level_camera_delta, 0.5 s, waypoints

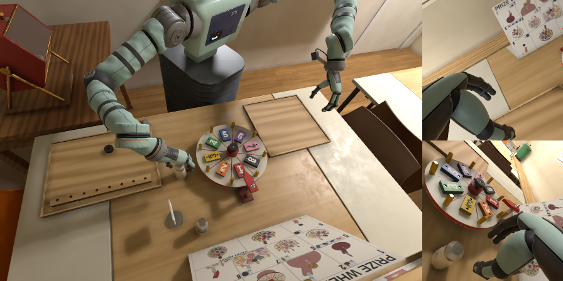R -62 579 280, 1 100 0, 100 -1 -6, 43, tips 13 12 104, 18 67 106, 3 67 105. L 434 514 528, -27 96 -13, -40 1 92, 57, tips 13 -4 104, 18 -74 105, 4 -74 105. Base. Camera 706, 5 83 55, 100 -7 0

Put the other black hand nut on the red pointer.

R324539567501533501499t500500500 L500500500500500500501t500500500i500500500m500500500 B500500500
